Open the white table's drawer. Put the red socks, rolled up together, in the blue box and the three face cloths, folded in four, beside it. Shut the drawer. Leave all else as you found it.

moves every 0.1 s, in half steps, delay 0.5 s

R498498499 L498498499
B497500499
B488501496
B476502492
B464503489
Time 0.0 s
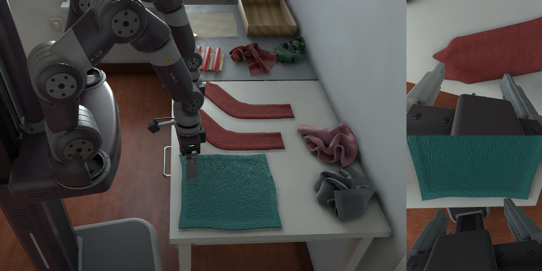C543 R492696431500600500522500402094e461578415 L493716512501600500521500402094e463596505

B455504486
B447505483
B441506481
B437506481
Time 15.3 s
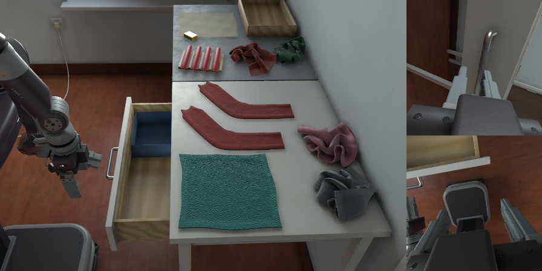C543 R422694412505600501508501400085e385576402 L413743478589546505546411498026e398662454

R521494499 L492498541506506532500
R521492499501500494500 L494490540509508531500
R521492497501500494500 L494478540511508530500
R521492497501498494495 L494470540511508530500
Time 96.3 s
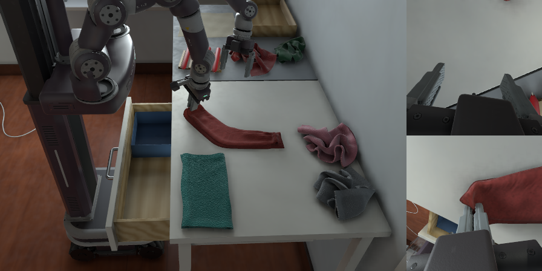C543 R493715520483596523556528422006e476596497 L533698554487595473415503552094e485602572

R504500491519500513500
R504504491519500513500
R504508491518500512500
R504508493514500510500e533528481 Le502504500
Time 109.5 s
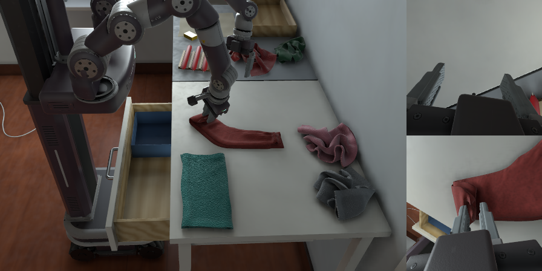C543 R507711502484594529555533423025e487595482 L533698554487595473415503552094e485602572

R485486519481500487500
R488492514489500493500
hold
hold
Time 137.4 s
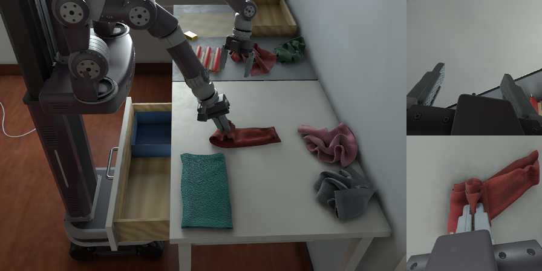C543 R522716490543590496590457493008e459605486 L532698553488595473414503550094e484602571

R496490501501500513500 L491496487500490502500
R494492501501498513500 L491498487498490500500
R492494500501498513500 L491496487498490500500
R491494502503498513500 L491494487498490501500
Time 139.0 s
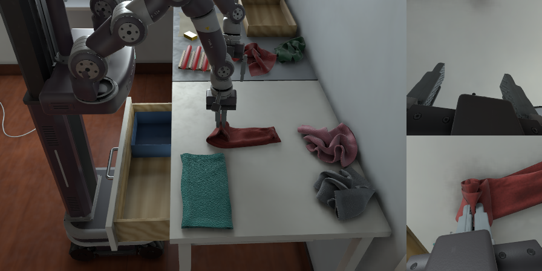C543 R518709490504600500600496496007e483590486 L526696541495594466402503520094e478595566

R500498500
hold
R498498500
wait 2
R492498500501498506500
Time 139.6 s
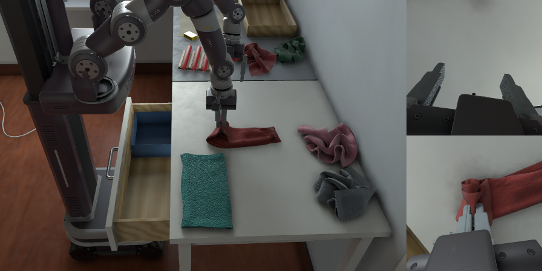C543 R518709490504600500600496496007e483589486 L526696541495594466402503520094e478595567

R485496501499498512500
R484494500500498516500
R484494500501496521500
R485496501502496525500
R488498499502496527500
R496498499500496525500
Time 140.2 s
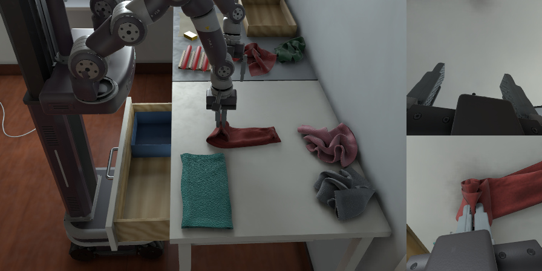C543 R517709490501600500600499497007e483590486 L526696541495594466402503520094e478595567

R504500501499494522500
R512502501499494520500
R518504500500496516500
R518506500
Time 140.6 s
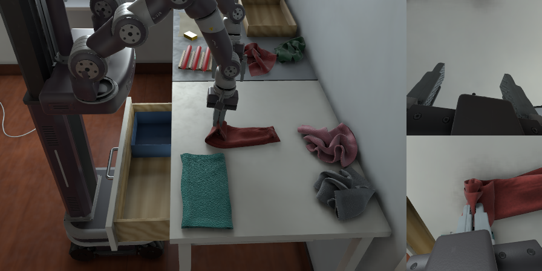C543 R514708489487599500599513499007e485592485 L526696541495594466402503520094e478595567

R520508501500498500500
R520508501501496496500
R520506501501496494500
R518506500499500494500
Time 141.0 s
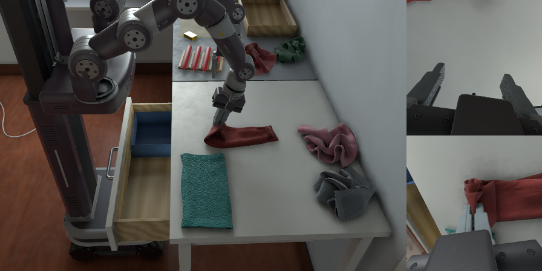C543 R515709489470595499595530503007e490599486 L526696541495594466402503520094e478595567

R518506500500500492500
R516504500500500492500
R510502500499500494500
R504500501
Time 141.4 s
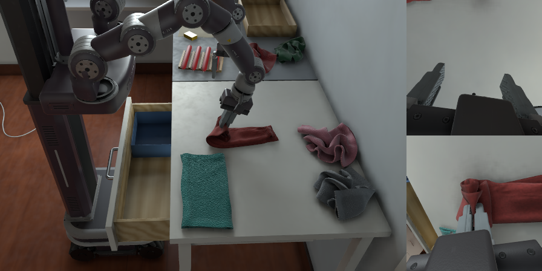C543 R520711489467595498594533505007e493604486 L526696541495594466402503520094e478595567

hold
hold
hold
hold
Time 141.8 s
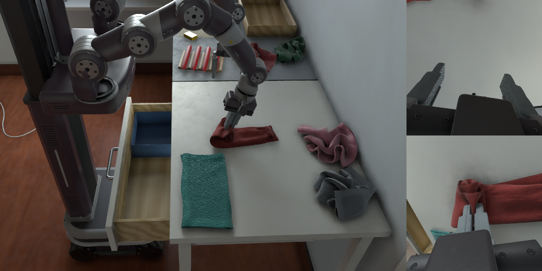C543 R525712489472596498596528505007e493605486 L526696541495594466402503520094e478595567

R508496500502500492523
R520492501502500484540
R524492502500500482527
R524494502500500482509
R524496502502500482500
R524498502502500484500
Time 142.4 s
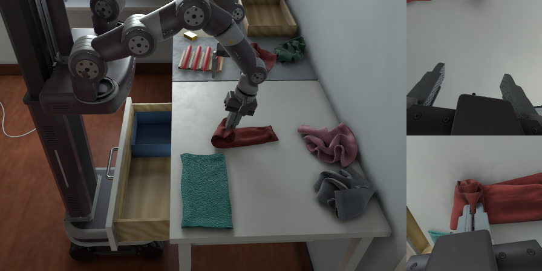C543 R526712490476597499597524505025e493605486 L526696541495594466402503520094e478595567

R527500500499500485500
R526502502501500488500
R520502503500500490500
R515498499500500492500
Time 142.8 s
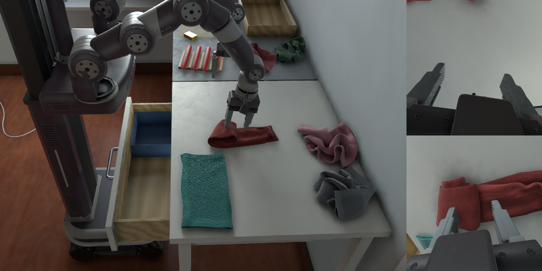C543 R532711490488599499599512506056e492602486 L526696541495594466402503520094e478595567

R506488499
R502478500
R500474502
R498474501
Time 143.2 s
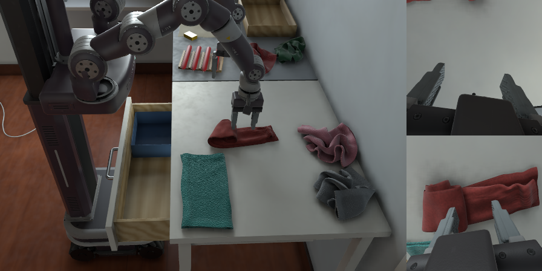C543 R538712490499600500600501506056e492602485 L526696541495594466402503520094e478595567

R496476499500500498500
R494480499501500496500
R490482500
R485484501499500498500
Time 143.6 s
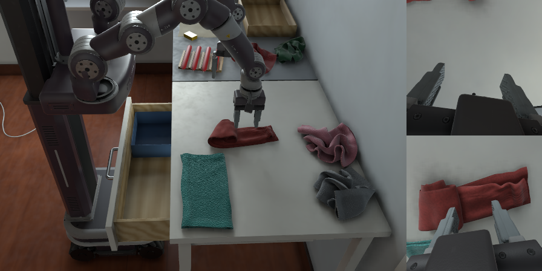C543 R539708490500600500600500506056e491600485 L526696541495594466402503520094e478595567

R484484500499500496500
R480486499501500496500
R476486498501500496500
R472488497
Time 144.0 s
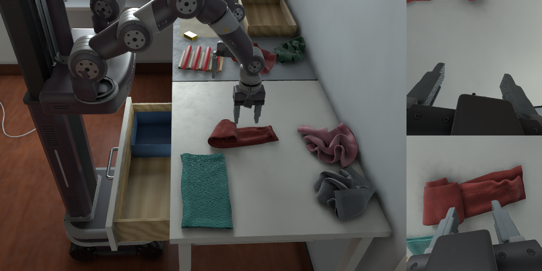C543 R538704490502600501600498506056e489597485 L526696541495594466402503520094e478595567

R469490499499500498500
R471492499
R482494500500500498500
hold
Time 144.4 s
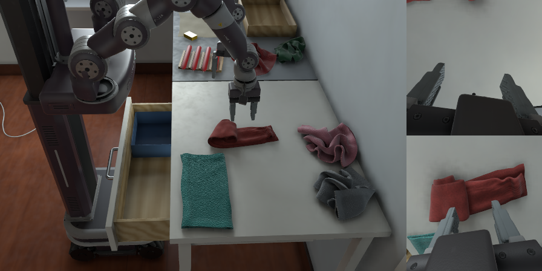C543 R535701490505600501600495506056e486593485 L526696541495594466402503520094e478595567

hold
hold
R487500503500502498500
R474502504499504494500
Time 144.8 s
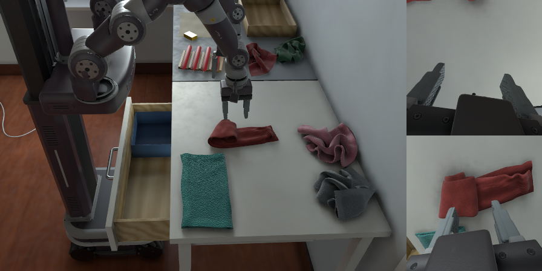C543 R529700490507600500600493506056e482588485 L526696541495594466402503520094e478595567

R464506506498506489500
R459512507499508485500
R460516503497508485500
R469516501497508485500
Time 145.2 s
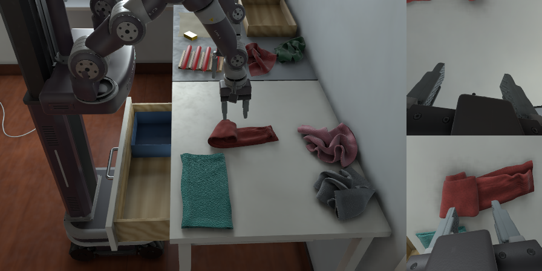C543 R529700490508600501600492506056e481587485 L526696541495594466402503520094e478595567

R481516502499508487500
R489514503499506487500
R491518502499506487500
R492526500499504487500
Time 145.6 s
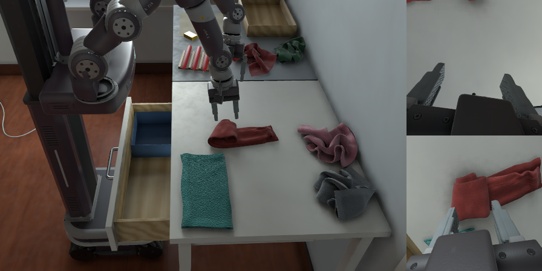C543 R521702491516599500599484501056e478584486 L526696541495594466402503520094e478595567

R494532499500502490500
R500538498500500492500
R504540499498500491500
R504532499
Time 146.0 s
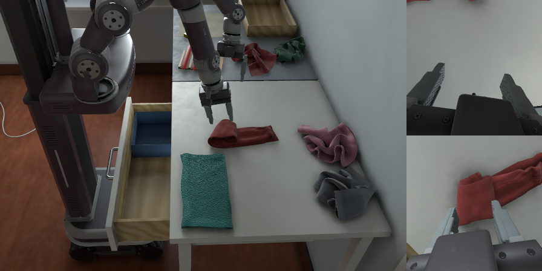C543 R518705492525597499597475496056e476585488 L526696541495594466402502520094e478595567

R502520499499500496500
R500510498
R498502500
hold
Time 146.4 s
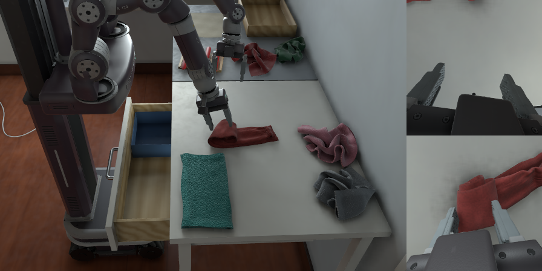C543 R518713492533594499594467495056e468595487 L526696541495594466402503520094e478595567

hold
hold
hold
hold
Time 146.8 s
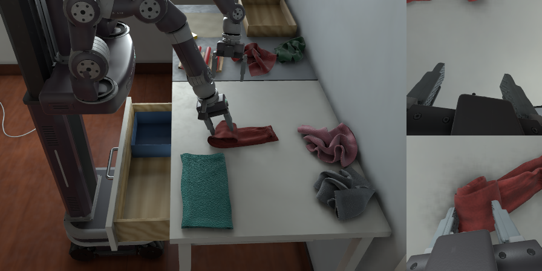C543 R519717492535593498593465495056e465602487 L526696541495594466402503520094e478595567

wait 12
R502504500500500498490
R506506499500500498490
R506506499500500500490
R508506500500500500490
R506504499500500500490
R506500499500500498490
R504500499500500498490
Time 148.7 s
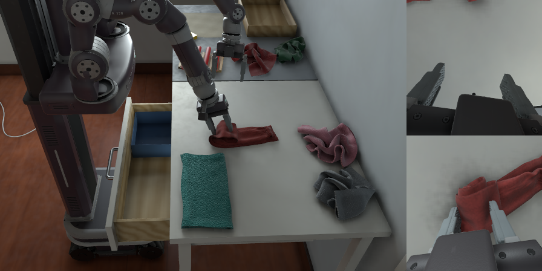C543 R520717492536593498593464495046e465602487 L526696541495594466402503520094e478595567

R500500500500500500490
R498500500500500500490
R498502500500500500490
R498502500500500500493
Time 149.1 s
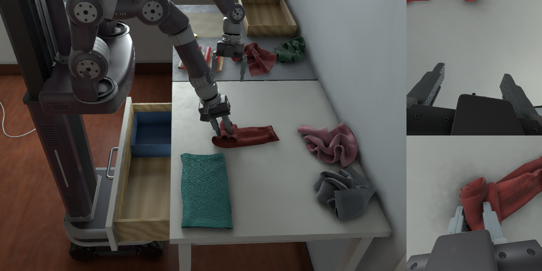C543 R521718492536593498593464495027e467603487 L526696541495594466402503520094e478595567

R498502500500500500493
R498502500502500500494
R496502499502500500494
hold
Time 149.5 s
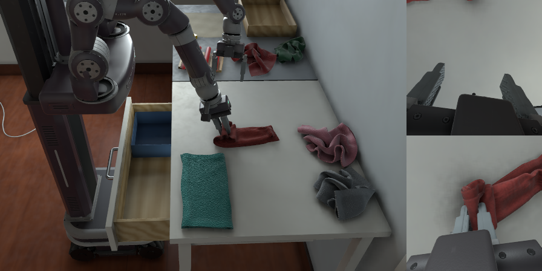C543 R522718492536593498593464495014e467603487 L526696541495594466402503520094e478595567

hold
hold
hold
hold
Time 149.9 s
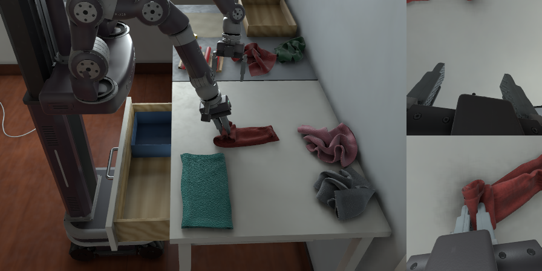C543 R522718492536593499593464495012e467604487 L526696541495594466402503520094e478595567

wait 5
R496494501499502506500
R491484502499504512500
R487480503500506516500
R480478505502508519500
R471484509503510521500
R468488513504510519500
R462492513504510519500
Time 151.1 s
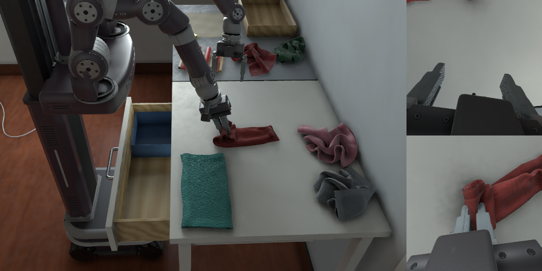C543 R522717492535594498593465495012e468602487 L526696541495594466402503520094e478595567

R453494517505512522500
R445492522506514524500
R445492524508512527500
R447492522509510529500
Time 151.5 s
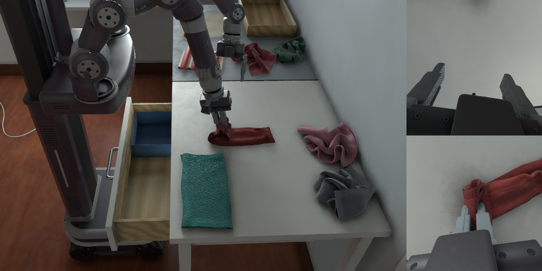C543 R518713493522598497597478489012e479592489 L526696541496594466402503520094e478595567

R450492521509510531500
R456490518509508531500
R474490512511506531500
R493488504511504531500
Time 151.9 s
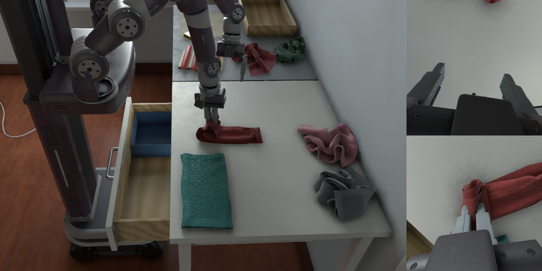C543 R509711496506600498598494479012e481588491 L526696541495594466402503520094e478595567

R513488497511502531500
R527490492509502529500
R531498489
R530506489501500504500
